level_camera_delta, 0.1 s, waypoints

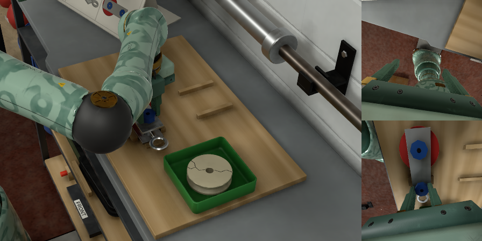R -57 833 947, 2 100 1, 80 -2 59, 31. L -379 708 1253, 0 100 0, 50 0 -86, 110. Camera 909, 1 67 74, 100 -2 0

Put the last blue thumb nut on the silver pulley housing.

R502500499503556500490 L500500500500500500500
